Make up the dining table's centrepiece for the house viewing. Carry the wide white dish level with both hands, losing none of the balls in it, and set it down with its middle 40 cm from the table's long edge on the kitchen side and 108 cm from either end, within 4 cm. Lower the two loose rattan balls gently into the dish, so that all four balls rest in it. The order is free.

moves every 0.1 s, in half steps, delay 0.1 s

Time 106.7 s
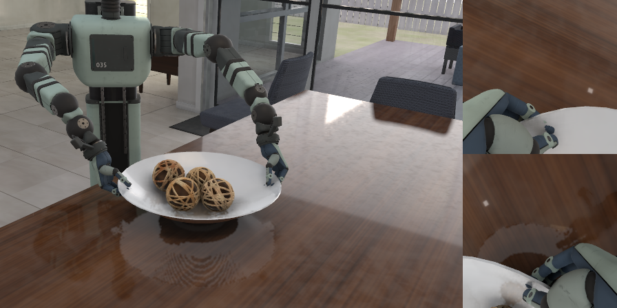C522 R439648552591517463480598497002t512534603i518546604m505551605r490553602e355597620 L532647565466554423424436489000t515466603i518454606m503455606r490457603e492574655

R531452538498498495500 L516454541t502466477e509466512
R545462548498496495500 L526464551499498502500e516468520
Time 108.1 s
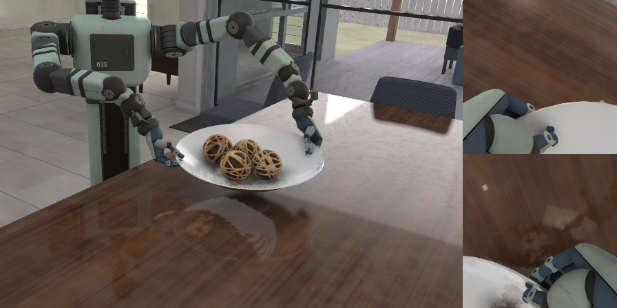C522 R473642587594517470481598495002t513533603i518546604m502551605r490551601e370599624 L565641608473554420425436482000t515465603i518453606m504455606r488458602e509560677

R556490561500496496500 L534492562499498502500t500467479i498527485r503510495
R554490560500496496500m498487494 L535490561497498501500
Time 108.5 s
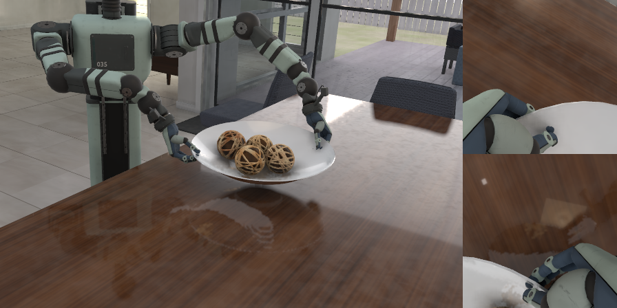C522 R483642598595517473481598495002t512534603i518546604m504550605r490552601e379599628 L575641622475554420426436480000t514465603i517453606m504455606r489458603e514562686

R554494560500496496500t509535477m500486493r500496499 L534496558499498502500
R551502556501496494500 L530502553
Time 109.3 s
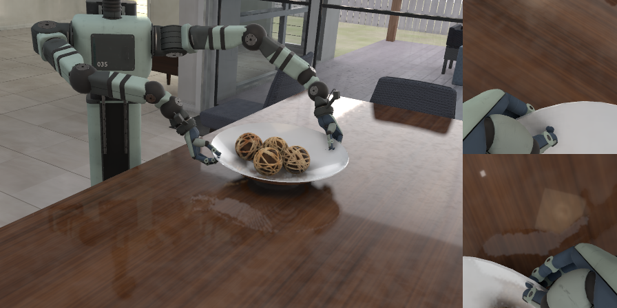C522 R496650610595517475481598494002t512534603i518546604m504551605r489552601e390602636 L587649637477554419426436478000t514465603i517453606m504455606r489458603e520573695

R507506513503498495500 L490506501
R506508510 L491506500
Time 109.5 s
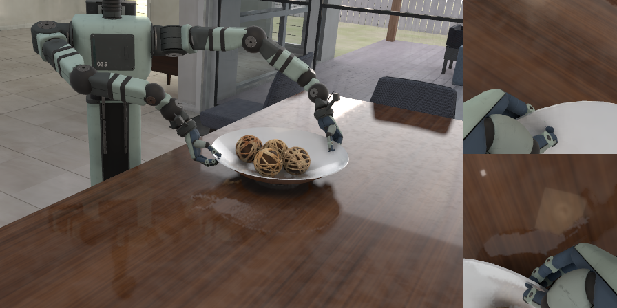C522 R496650610596516475482598494002t512533603i518545604m504550604r489552601e390603637 L587650637478554419426436478000t514465603i517453606m504455606r489458603e520575695

R508510511t510535476i498481490r500495498 L491508500
hold
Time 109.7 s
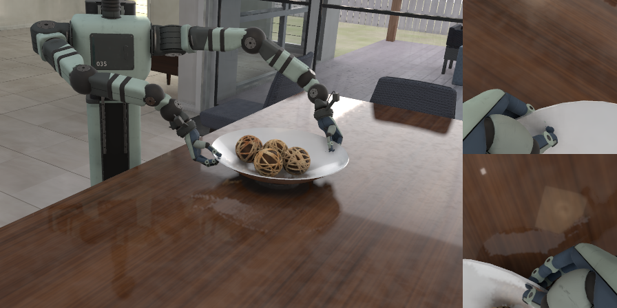C522 R496650610596515475483598494002t512532604i518544604m504549604r489551601e391603637 L587651637478554419426436478000t514465603i517453606m504455606r489458603e520576695

R506510510t510537475i498483491
hold
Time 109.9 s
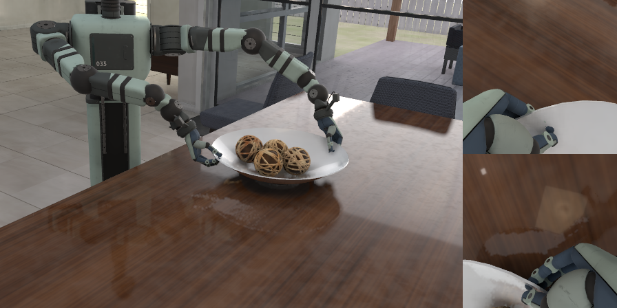C522 R497650610596515475483598494002t512531604i518543603m504549604r489551601e391603637 L587651637478554419426436479000t514465603i517453606m504455606r489458603e520576695

Ri498485492 Lt498468480r502511493
R506510510t508531483i498488494m500491495r500498499 L490504497t499475487i499521490m501512493r502508496
R502506508t503511496i499496498m500497498r500499500 L493502501t499491496i500507497m500504498r501503499
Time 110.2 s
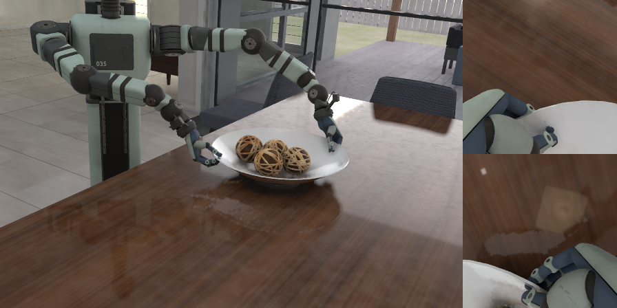C522 R497651610596515475483598494002t512531604i519543603m504549604r489551601e391603638 L587651637478554419426436478000t514465603i517453606m503455606r488458602e520576695

R499500506t499500500i499500500m500501500r500501500 L496500503t501500500i500499500m501500500r501499500
Rt498500500i497501500 L496498503t500501500m502499500r500499500
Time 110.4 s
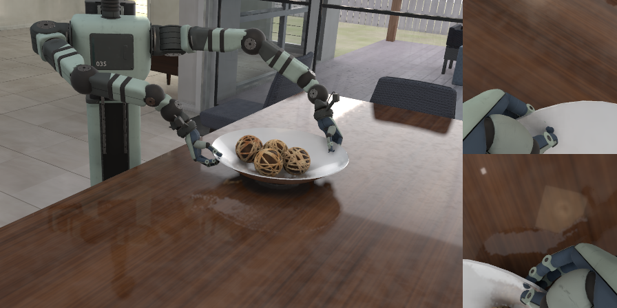C522 R497650611596515476483598494003t514530604i520543603m505549604r489551601e391603637 L588651638477554419426436479000t514466603i517452606m502455606r489457603e520577696

R495502504t499500500i499501500m500502501r500501500 Li500499500m501499500
R497504505i500501500r500502500 L495498502t499500500m500499500r500499500
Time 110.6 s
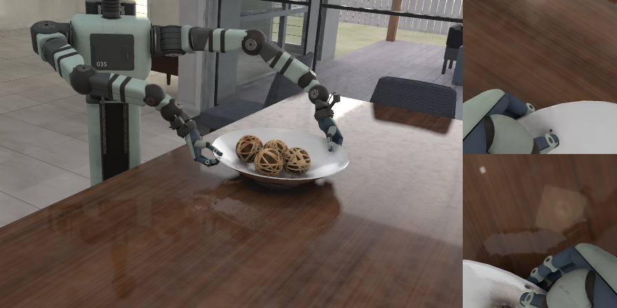C522 R497650611596515476483598495006t512528604i519544604m505549604r489552601e390603637 L588651638477554419426436479003t515468604i517451606m503454606r489456603e521577696

R495502504t500498499i500503500m500504500r500503500 L497498505t499502499i500498499m501497499r500497500
R487492507t500494499i500509501m500507500r500507501 L501490514t499507500i500494499m501492499r501492499
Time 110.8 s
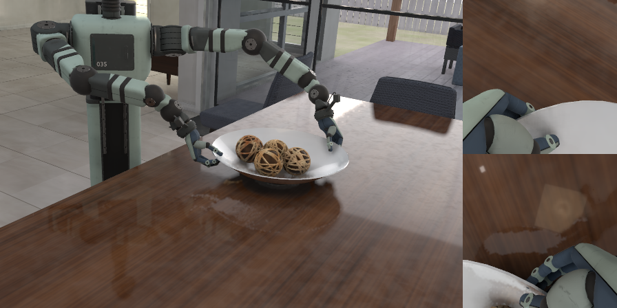C522 R497651611596515476484599495007t512528605i519545604m505551604r489553601e390603637 L588651638477554419426436479004t515468604i517451606m503453606r489456603e521577696

R476482507t500489499i500513501m499511500r500511501 L506480526t498512500i500491499m500490499r501491499
R463474509t501487500i499515501m499513501r500513501 L514468540t498514501i500490500m500489500r501488499
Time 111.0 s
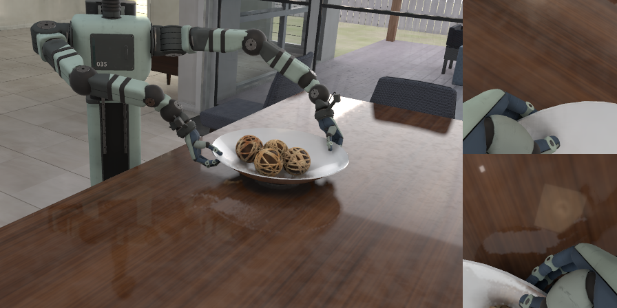C522 R496650612596515476483598495015t512525604i519550604m505555604r489557601e388603635 L589650639476554419426436479011t514472603i517448605m504449605r489451603e521576697

R452468512t501488501i499514501m499513501r500513500 L518462554t499513501i500490500m499489500r500487500
R438460516t500489501i499513501m500512501r500512500 L511452570t500511500i500490500m500489500r500489500e506482535
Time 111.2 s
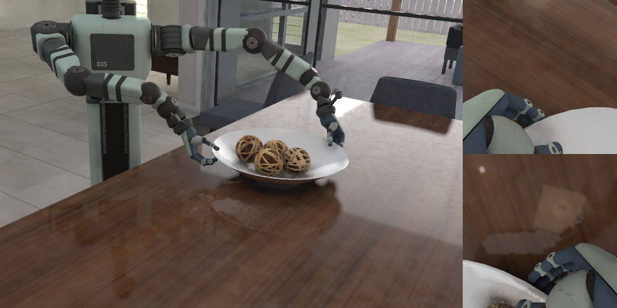C522 R491647613596515476483598495032t512517604i518559605m504563605r489565602e383603632 L591647644477554419426436478026t513481604i517441605m504442605r490445602e522575701

R429454518t500489500i500513500m500512500r500512500 L498446579t500511500i500489500m500489500r500488500e500460532
R428452519t500491500i500510500m500509500r500509500 L469446568t500511500i500489500m500489500r500487500
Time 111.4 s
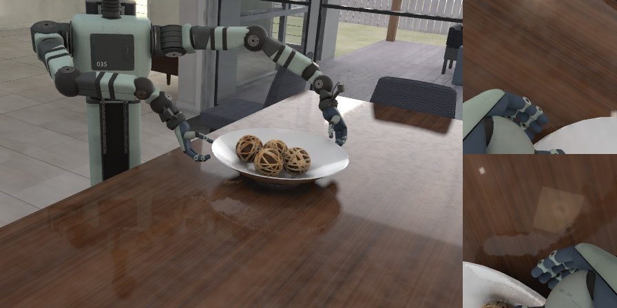C522 R485643614596515476483598495046t512510605i518567606m504571605r489573602e376603628 L593642652477554419426436478039t513487604i517435605m503435605r490437602e521570704

R432456519m500505500r500505500 L444448556499502502500t500509500i500491500m500491500r500488500
R433458522m500501500r500501500e455496482 L438450550
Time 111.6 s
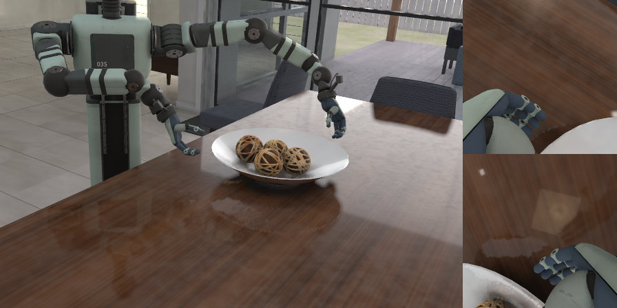C522 R477638616596515476484598494058t513505604i518574605m504576605r489579602e369602625 L589636658477554419426436479053t512494604i518428605m503429605r490429602e519560705

R430454523m500499500r500498500e456494485 L443456549t500502500
R432456524r500497500 L453464543
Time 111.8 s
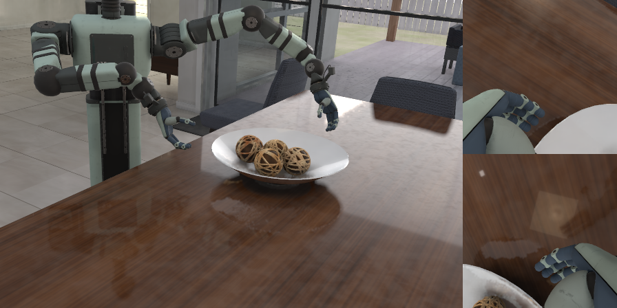C522 R470634618596515476484599495060t513503604i518575605m504577605r489579602e364602623 L583631664476554419426436479059t512497604i518425605m503425605r490424602e516552704

R438460521 L464472532500500500500
R452468517 L478482520
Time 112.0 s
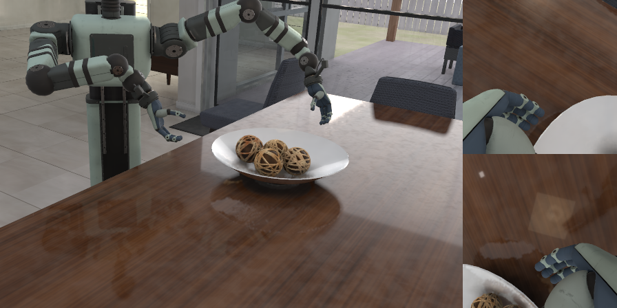C522 R463629621596515476484598494060t513503604i518575605m504576605r489577602e360600622 L579628668477554419426436479060t512497604i518425605m503425605r490424602e514548704

R465478513 L491492509
R480486507
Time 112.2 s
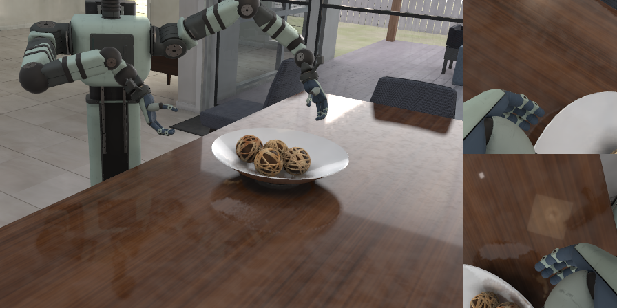C522 R458626622596515476484598494060t513503604i518575605m504576605r489576602e357598621 L577626670477554419426436479060t512497604i518425605m503425605r490424602e513547704

hold
hold
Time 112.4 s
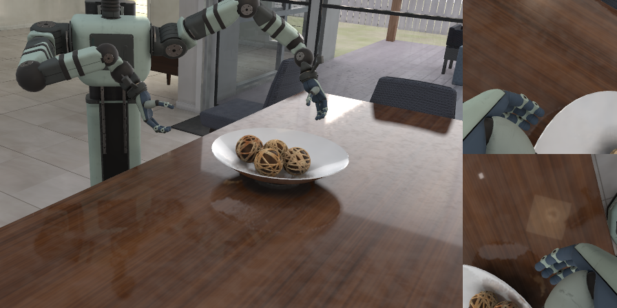C522 R457625623596515476483598494060t513503604i518575605m504576605r489576602e357598621 L577626670477554419426436479060t512497604i518425605m503425605r490424602e513547704

hold
hold
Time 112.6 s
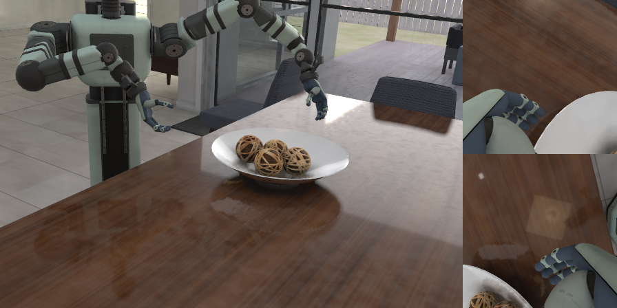C522 R457625623596515476483598494060t513503604i518575605m504576605r489576602e357598621 L577626670476554419427436479060t512497604i518425605m503425605r490424602e513547704

hold
hold
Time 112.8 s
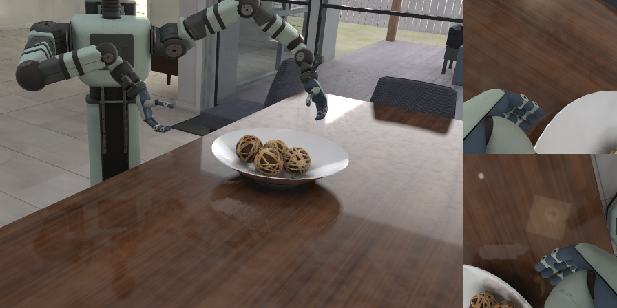C522 R457625623596515476483598494060t513503604i518575605m504576605r489576602e357598621 L577626670476554419427436479060t512497604i518425605m503425605r490424602e513547704

L497498501
hold
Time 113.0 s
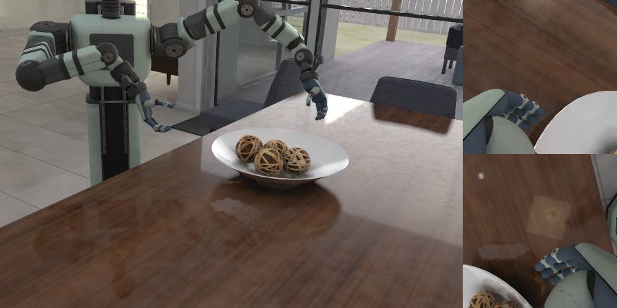C522 R457625623596515476483598494060t513503604i518575605m504576605r489576602e357598621 L577626670476554419427436479060t512497604i518425605m503425605r490424602e513547704

R496498503
L497498501
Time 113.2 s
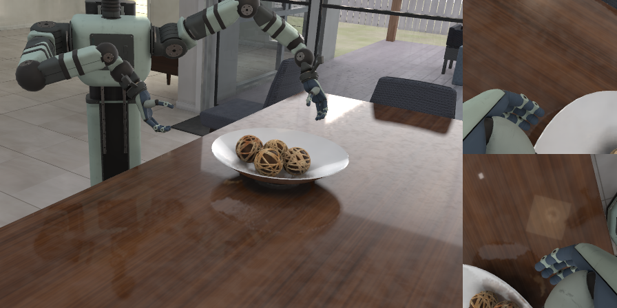C522 R457625623596515476483598494060t513503604i518575605m504576605r489576602e357598621 L577626670476554419427436479060t512497604i518425605m503425605r490424602e513547704

done
